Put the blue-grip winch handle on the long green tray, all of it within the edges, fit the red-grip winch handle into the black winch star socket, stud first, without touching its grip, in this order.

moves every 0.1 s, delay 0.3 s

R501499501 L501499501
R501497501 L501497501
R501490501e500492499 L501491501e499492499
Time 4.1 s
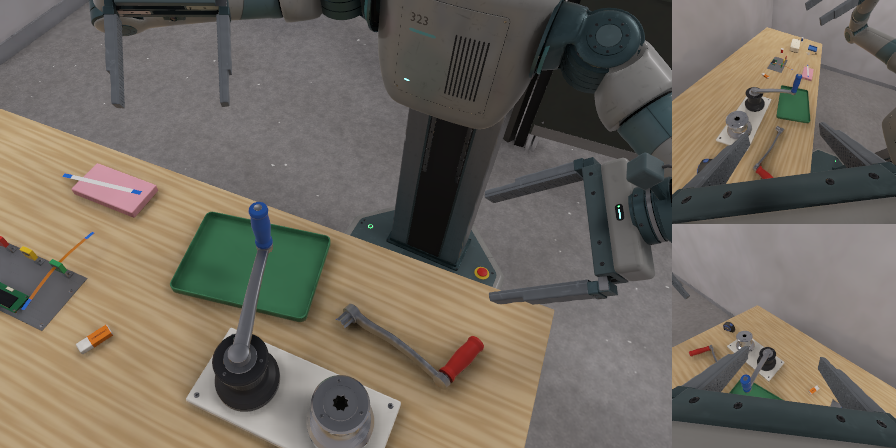C553 R446617389504559419401494491128e399635485 L552641347429566524507472596128e658657344

R500481501e500484498 L500481501e498484499
R500471501e500475497 L500472501e497474498
R501467502e500471496 L500467502e496470498
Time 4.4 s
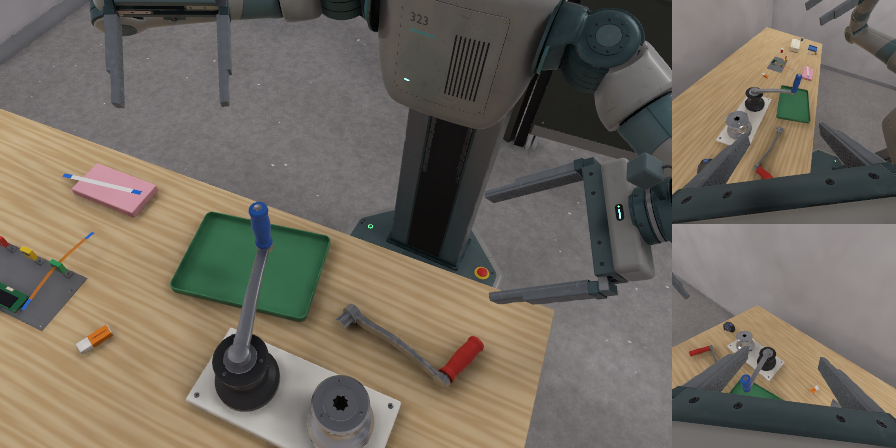C553 R446617389504559419401494491128e399635485 L552641347429566524507472596128e658657344

R501467502e500470497 L501466502e497469498
R501469501e500471498 L501469501e498471499
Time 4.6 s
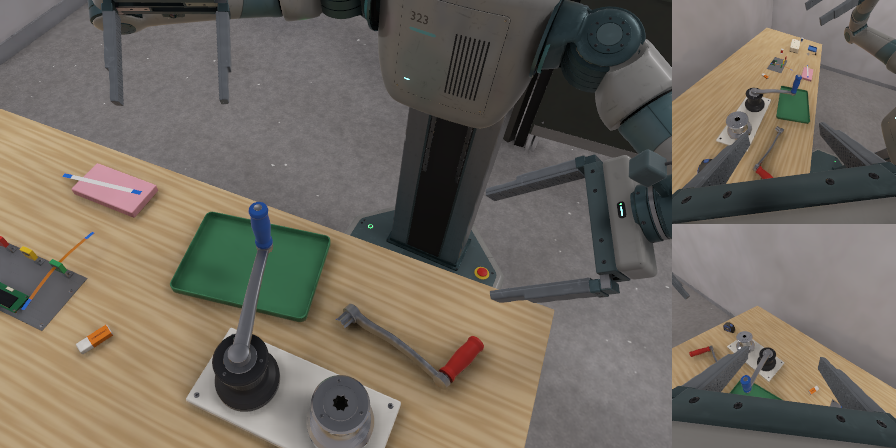C553 R446615389504559419401494491128e399633485 L552639347429566524507472596128e658655344

R501470501e500472499 L501470501e498472499
R501472501e500474499 L501472501e499473500
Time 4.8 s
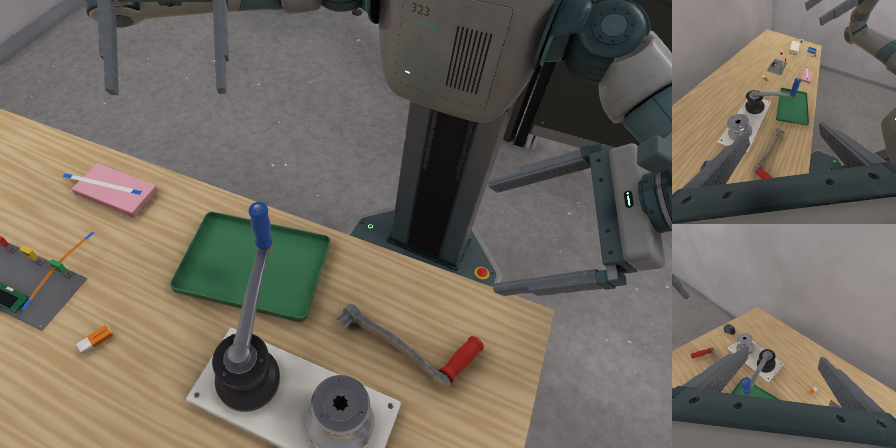C553 R446610389504559419401494491128e399628485 L552634347429566524507472596128e657651343

R501471501e500473499 L500471501e499473500
R501475501e500475502 L500474501e500474501
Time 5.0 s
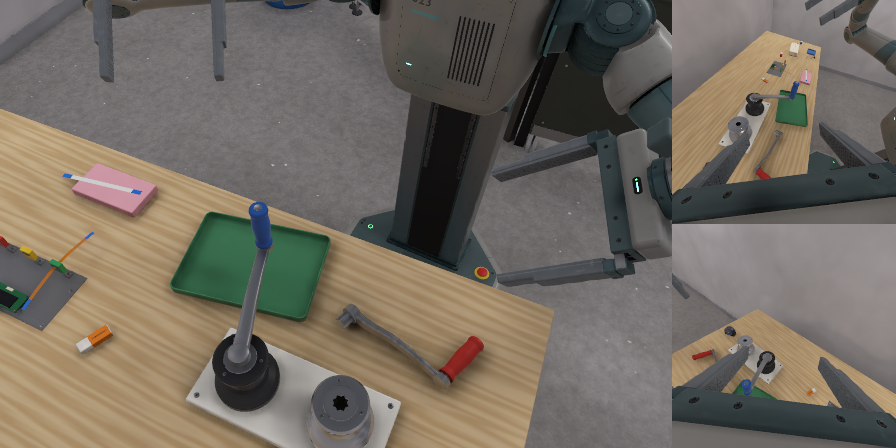C553 R446605389504559419401494491128e399624485 L552629347429566524507472596128e657646343

R501481501e500480503 L500481501e501480502
Re500489502
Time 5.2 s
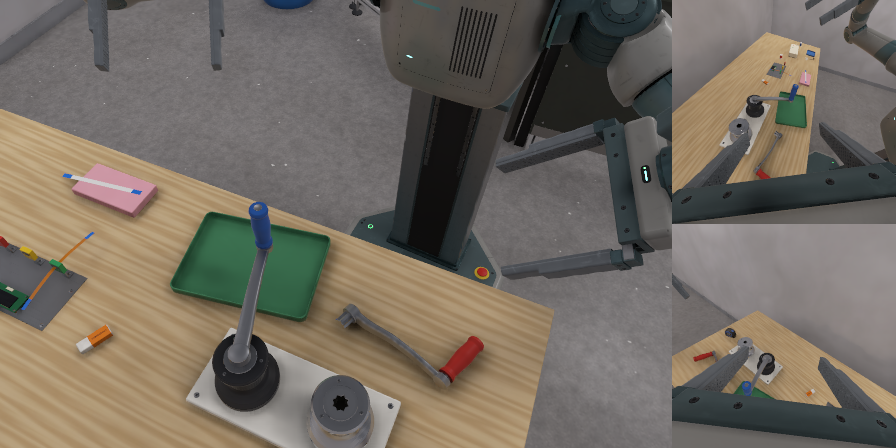C553 R446601389504559419401494491128e399619485 L552625347429566524507472596128e657642343

L501496501
hold
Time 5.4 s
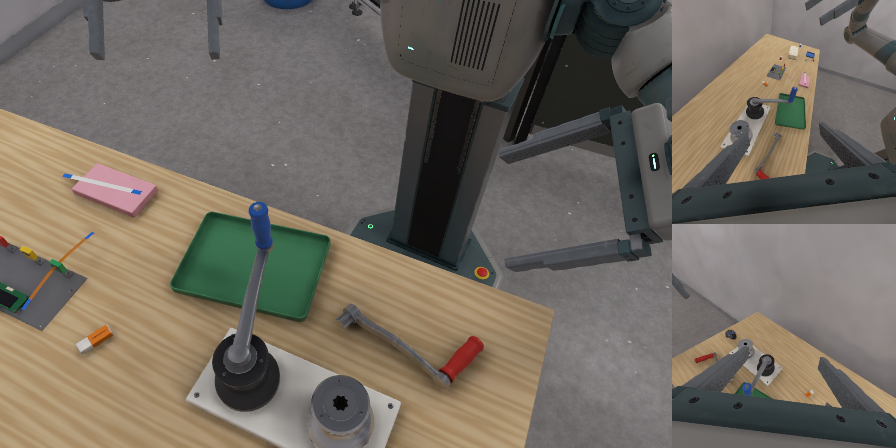C553 R446597389504559419401494491128e399615485 L552621347429566524507472596128e657637343

R500498501
hold
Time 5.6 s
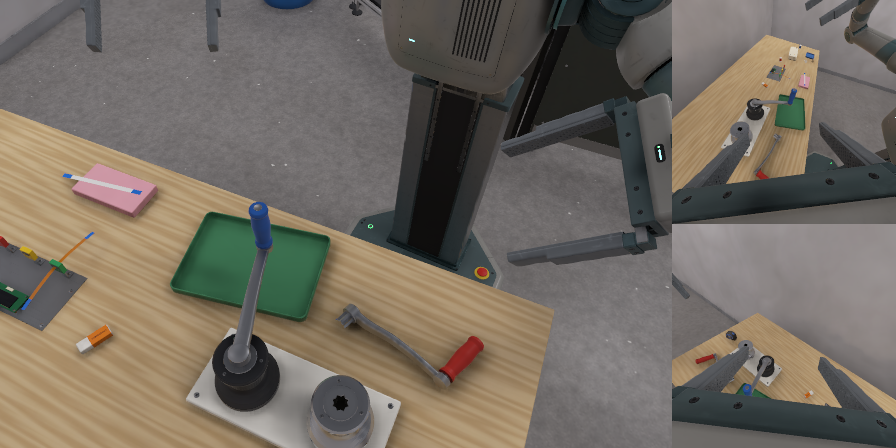C553 R446595389504559419401494491128e399612486 L552618347429566524507472596128e658635344

hold
R501503501499500498500
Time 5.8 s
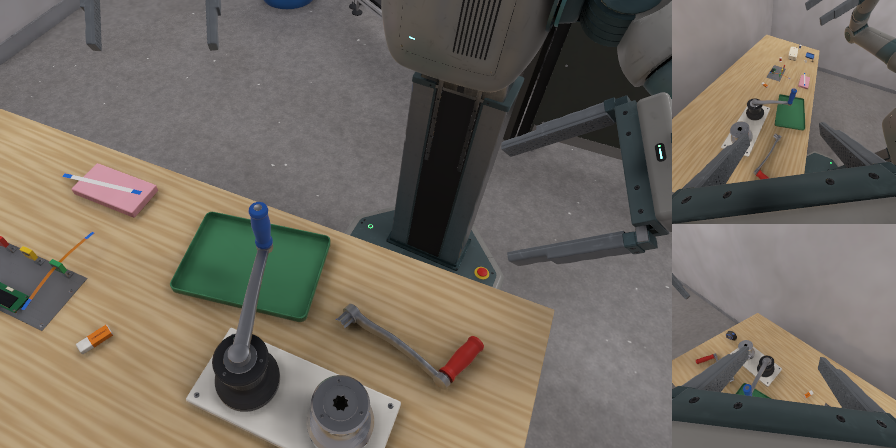C553 R446594389504559419401494491128e399612485 L552618347429566524507472596128e658635344

R502509499499500494500
R503520497499500489500
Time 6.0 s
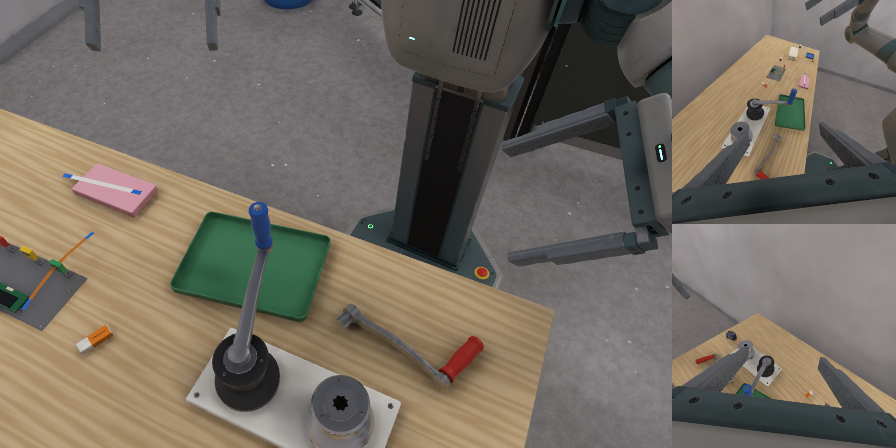C553 R446594389504559419401494491128e399612485 L552618347429566524507472596128e658634344

R504530494498500484500
R505538493498499479500
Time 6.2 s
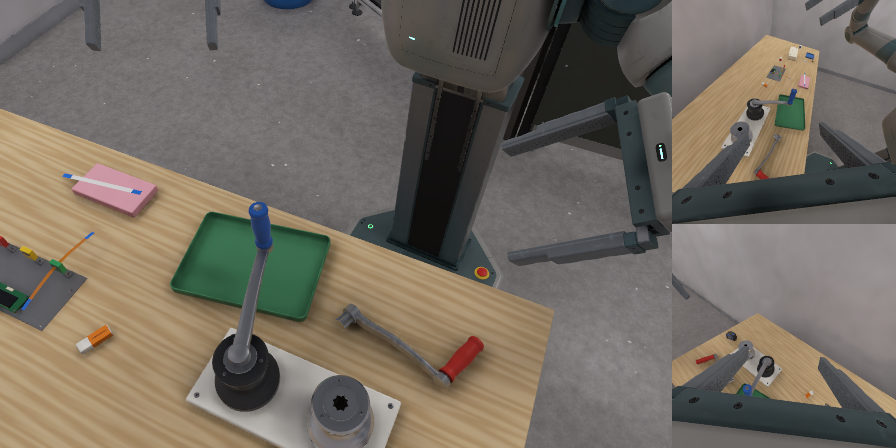C553 R446595389504559419401495491128e399612486 L552618347429566524507472596128e658634344

R506544492498499476500
R507546492498499474500
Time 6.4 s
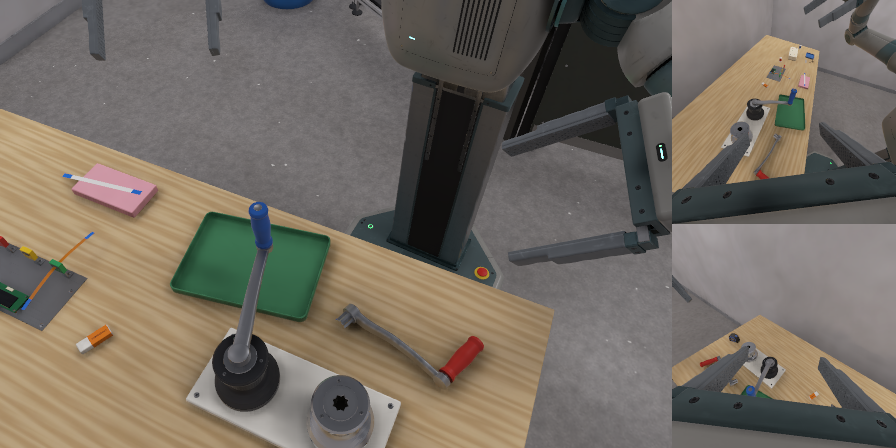C553 R447598388508558419400500491128e399615487 L552618347429566524507472596128e658634344

R507548492499499474491
R507549492500499474500
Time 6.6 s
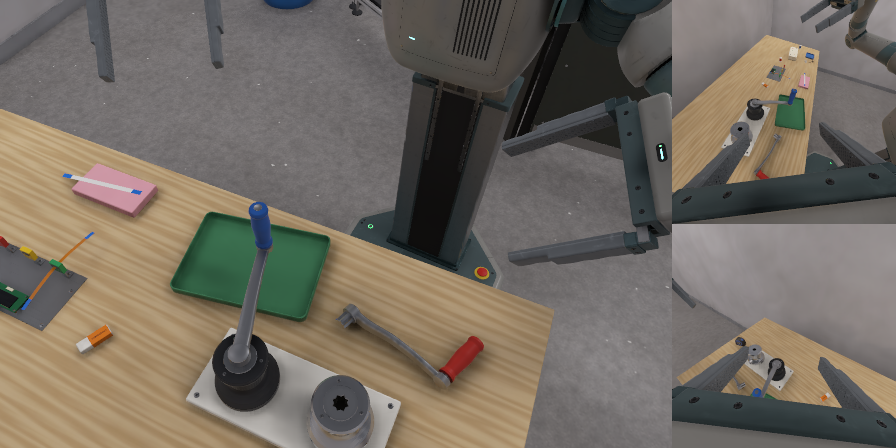C553 R447604386514556418401511490128e399620492 L552618347429566524507472596128e658634344

R506549491501498474472
R506550491502498474500
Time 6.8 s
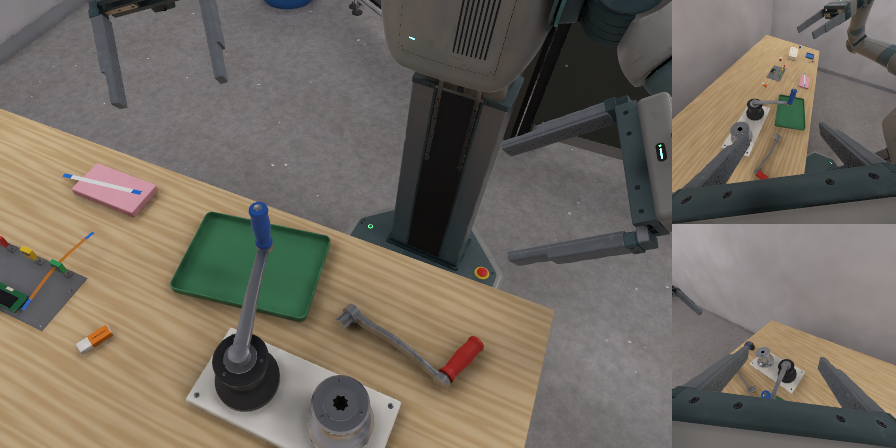C553 R448611385522553418404524489125e400626497 L552618347429566524507472596128e658634344

R506550491502497474472
R506551492503497474500
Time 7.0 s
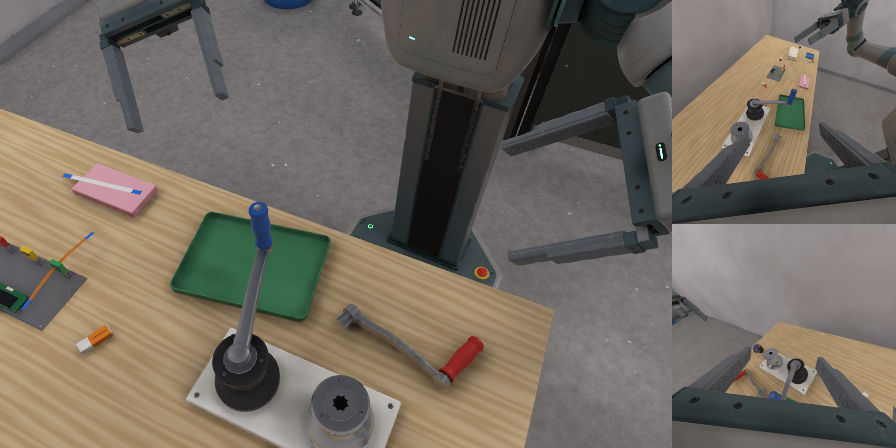C553 R450620383532548418409540489091e403634505 L552618347429566524507472596128e658634344

R506551492504497474491
R506551492505496474500
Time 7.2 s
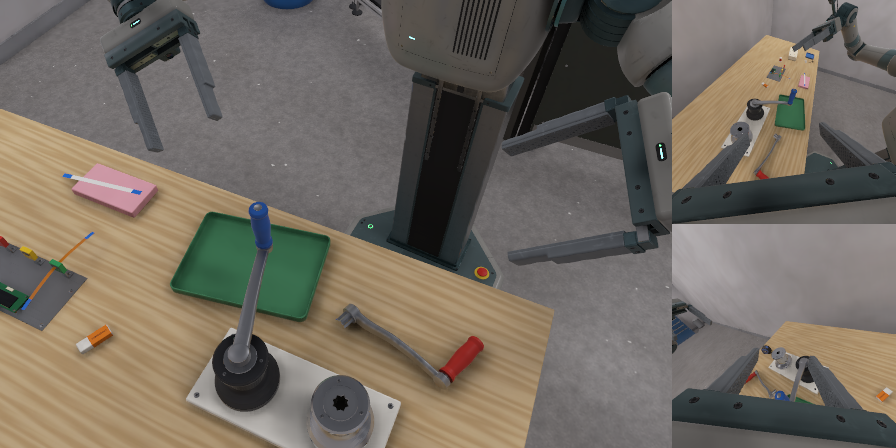C553 R450626382538546419414550488076e404637506 L552618347429566524507472596128e658634344

R507551492505496475500
R506552492506495475500
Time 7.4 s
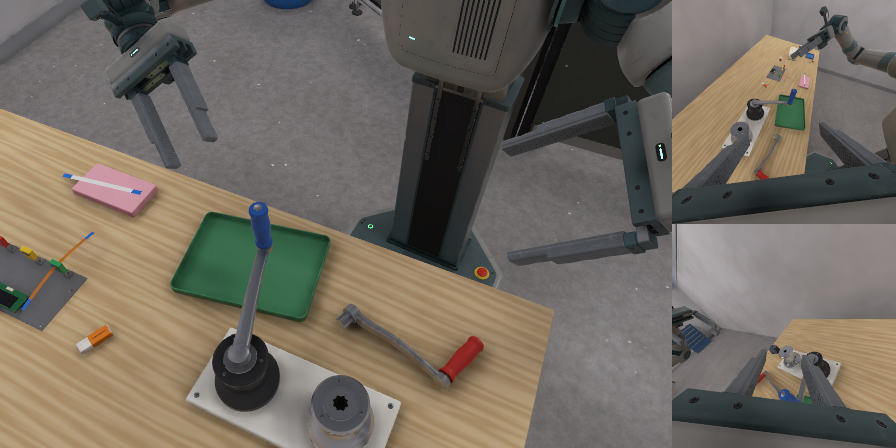C553 R451634381545541421422561487055e406643509 L552618347429566524507472596128e658634344

R506552493507495475500
R506553493508494476500
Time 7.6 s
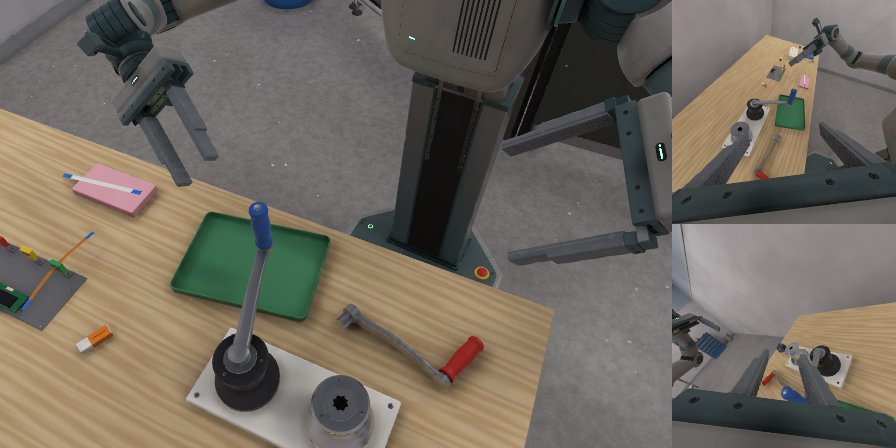C553 R452644379554535423434574487054e410652509 L552618347429566524507472596128e658634344

R506553493508493476500
R506554493509493477500
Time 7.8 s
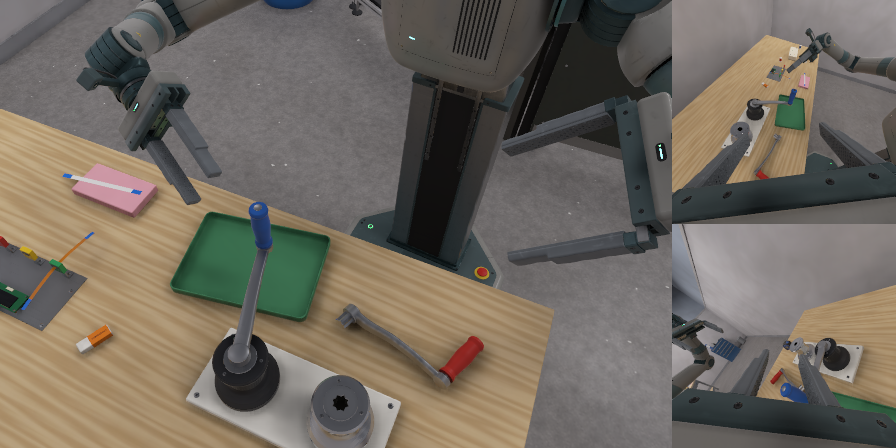C553 R453650378559531425442580488054e412656509 L552618347429566524507472596128e658634344

R506554493509492477500
R506554493510492477500
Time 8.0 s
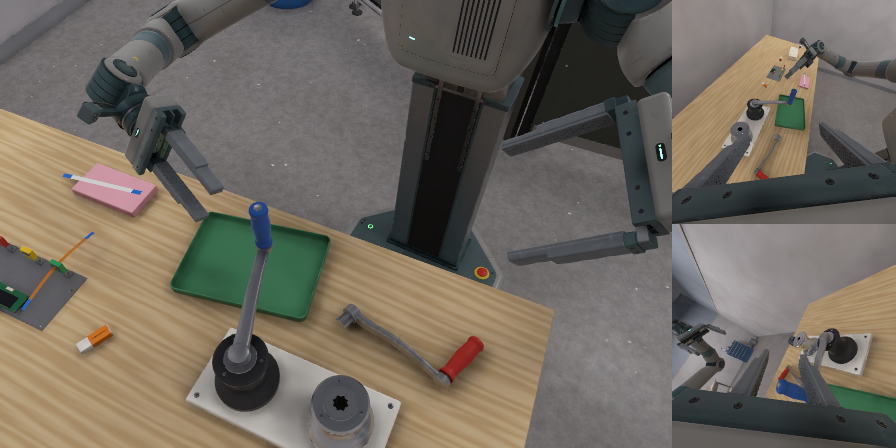C553 R453658377565526428453588490054e416662507 L552618347429566524507472596128e658634344

R506554493510491478500
R506552494511491479500
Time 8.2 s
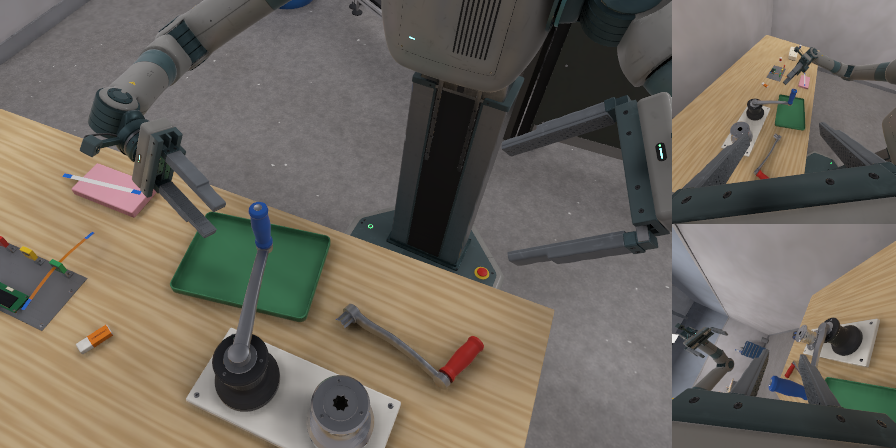C553 R454668375572519433468594493054e421671503 L552618347429566524507472596128e658634344

R505548494510491481500
R504539495508493485500
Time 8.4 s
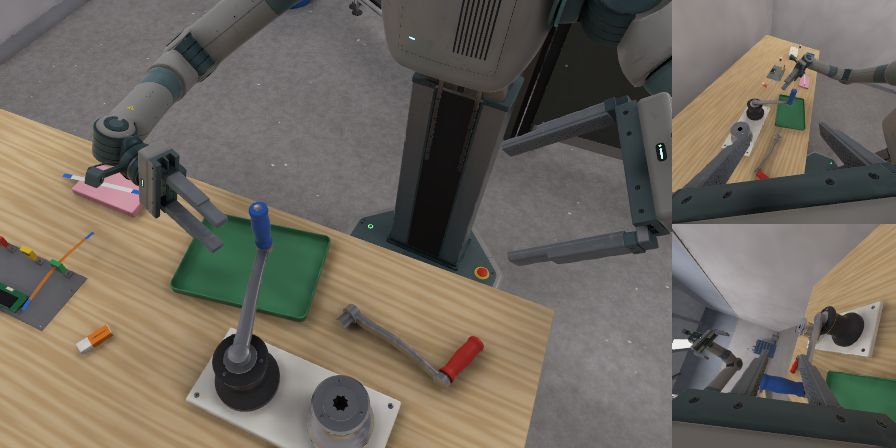C553 R455674374575515436477597496054e423674501 L552618347429566524507472596128e658634344

R503529497506495489500
R502518499504497494500
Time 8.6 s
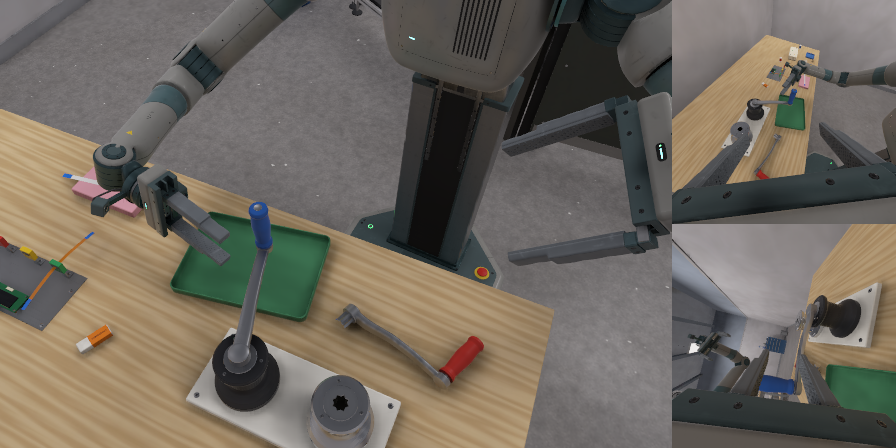C553 R456682373580510441488599500054e427678496 L552618347429566524507472596128e658634344

hold
hold
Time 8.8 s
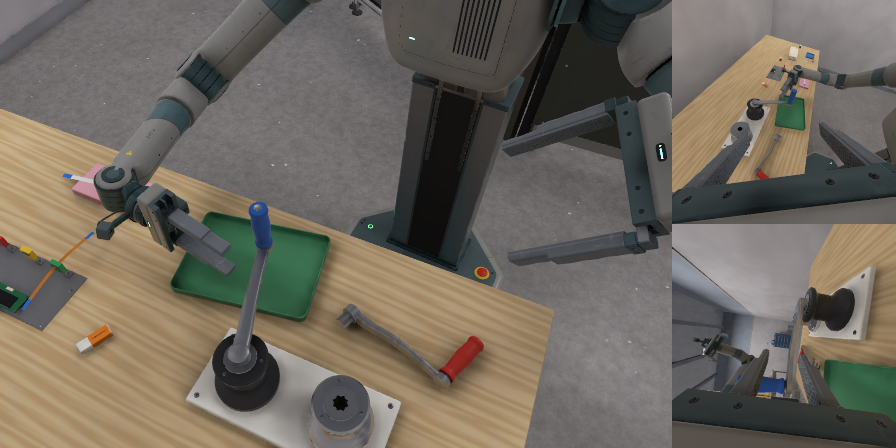C553 R456689372583505444497600504054e429681491 L552618347429566524507472596128e658634344

hold
hold
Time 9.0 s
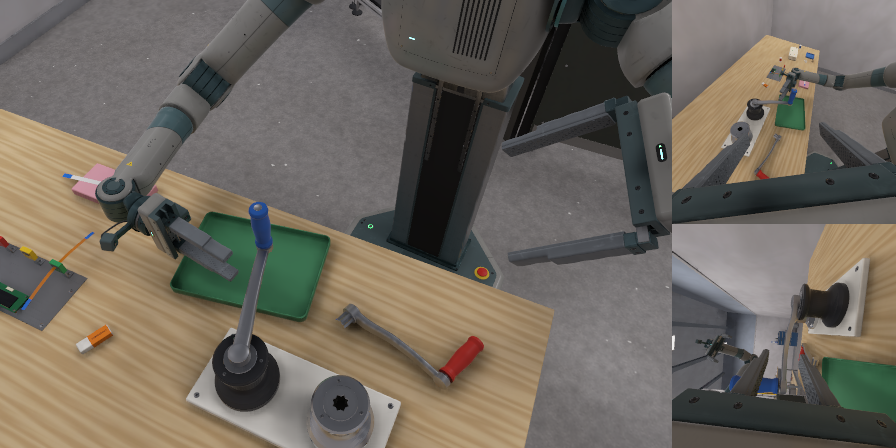C553 R456692372584503446500600506054e431682488 L552618347429566524507472596128e658634344

hold
hold
hold
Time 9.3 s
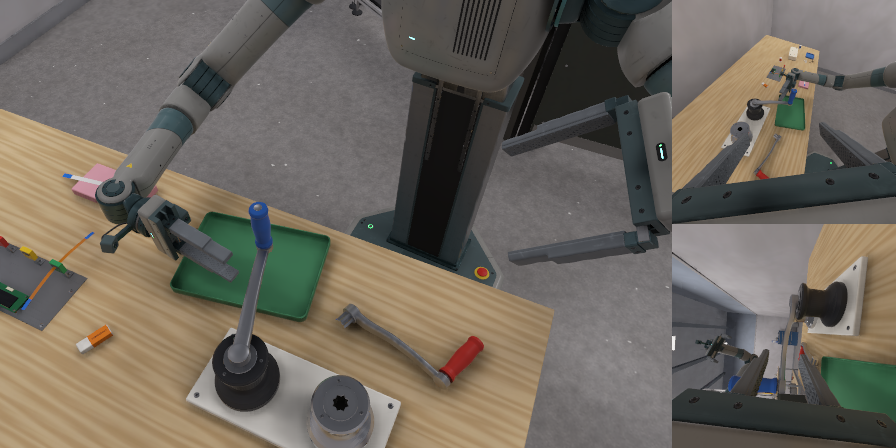C553 R456692372584503446500600507054e431682488 L552618347429566524507472596128e658634344

R501498502
hold
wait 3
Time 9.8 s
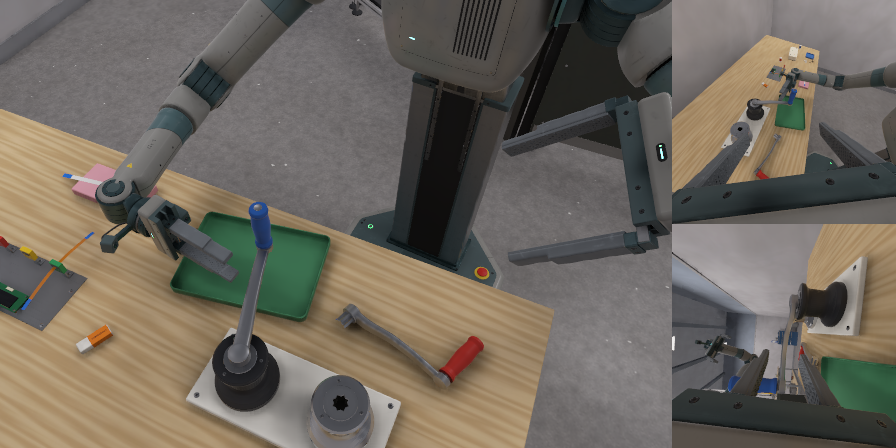C553 R456692372584503446500600507054e431682488 L552618347429566524507472596128e658634344

R506499497500500500497
R514500492500500500489
R525501485
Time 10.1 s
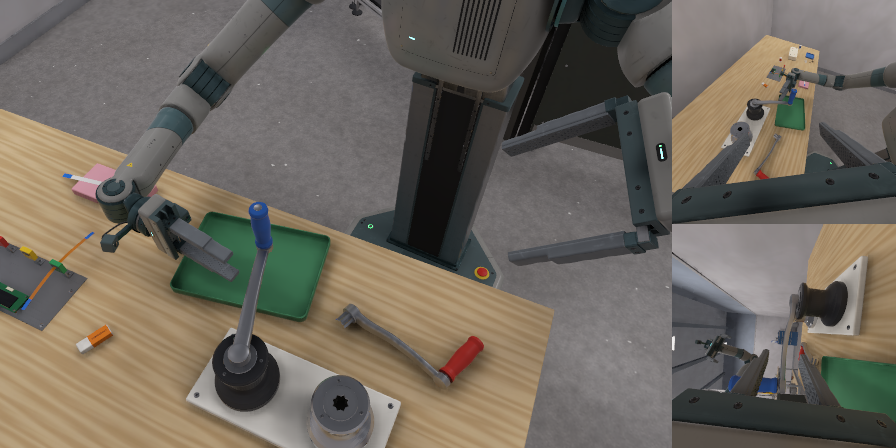C553 R457692372584503446500600507054e431682488 L552618347429566524507472596128e658634344

R532501480500500499496
R532501480
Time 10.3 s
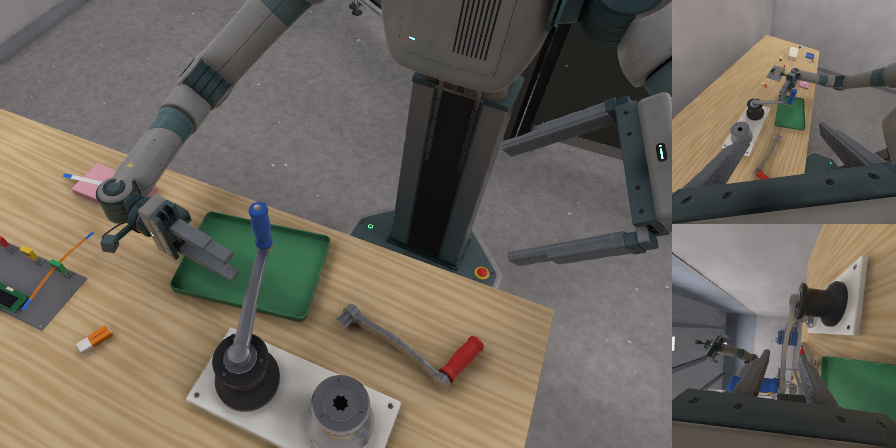C553 R457692372584503446500600507044e431682488 L552618347429566524507472596128e658634344

R527501483
R519501489
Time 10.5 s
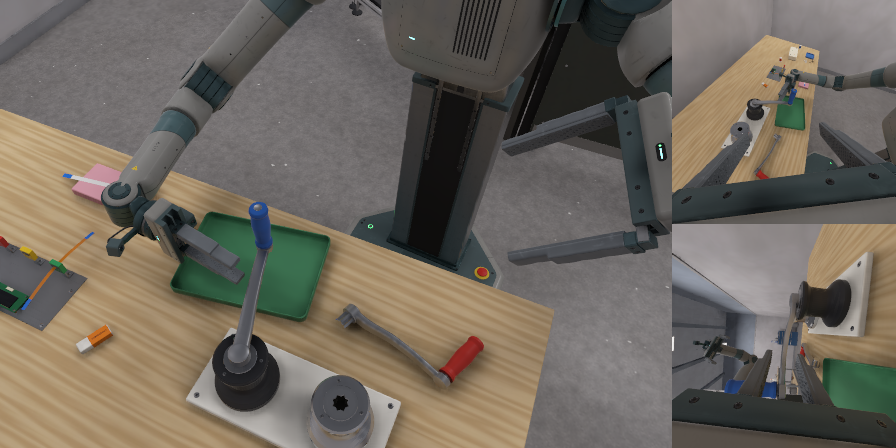C553 R461692370584503446500600507039e432683487 L552618347429566524507472596128e658634344

hold
hold
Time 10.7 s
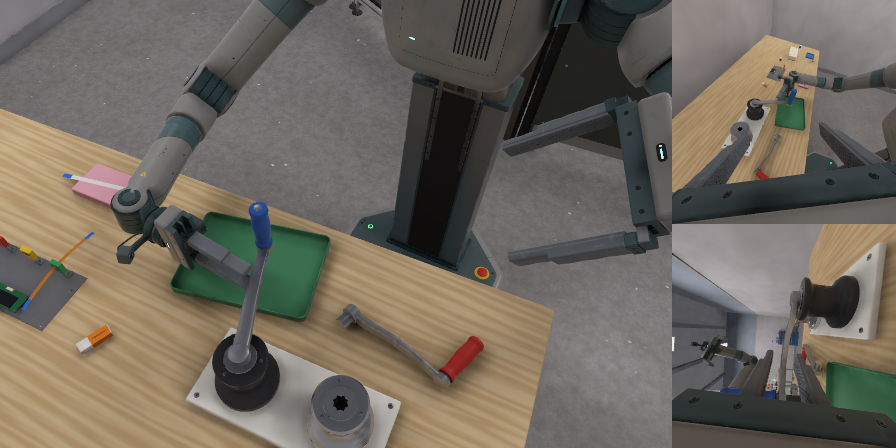C553 R467693365584503446501600507039e434685483 L552618347429566524507472596128e658634344

R501499501500500500460
hold
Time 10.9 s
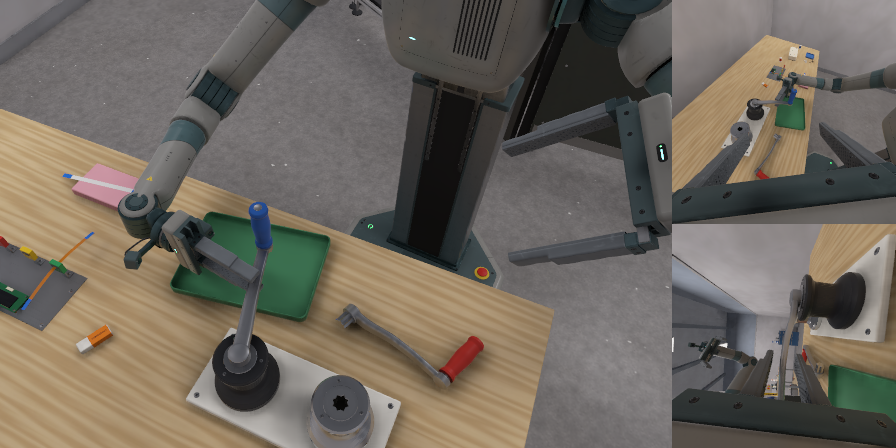C553 R469693364584503446501600507039e435686483 L552618347429566524507472596128e658634344

R500499501
hold
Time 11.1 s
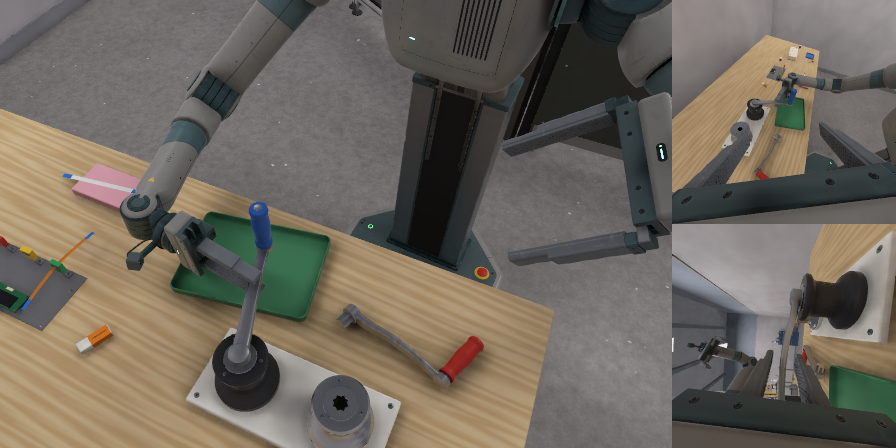C553 R469693364584503446501600507037e435686482 L552618347429566524507472596128e658634344

hold
hold
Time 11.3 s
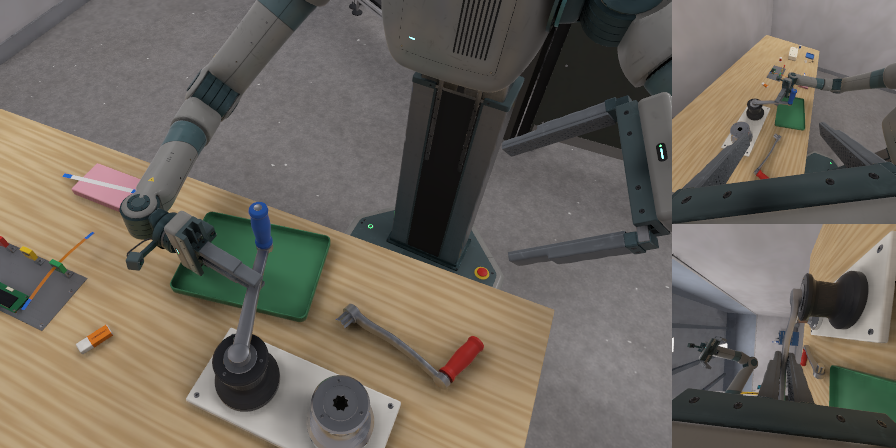C553 R469693364584503446501600507011e435686482 L552618347429566524507472596128e658634344

R500498501498500501500
R500496502497500501500
R500494502496499501500
R500492502
R500489502
R500487502
